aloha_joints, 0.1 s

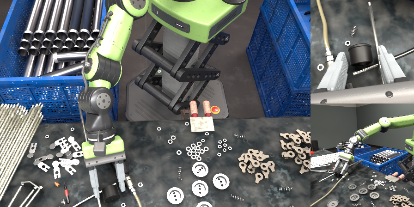R joints -8 88 38 38 5 24 112, 646 299 33, 42 55 -73, 86 -48 14, 53. Torso joints 178. Camera 769 569 767, -43 -40 -81, -68 73 0
[-0.147, 1.542, 0.667, 0.655, 0.087, 0.417, 1.955, 0.56, 0.178]

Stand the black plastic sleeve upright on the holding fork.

[-0.150, 1.545, 0.666, 0.645, 0.087, 0.422, 1.955, 0.32, 0.178]
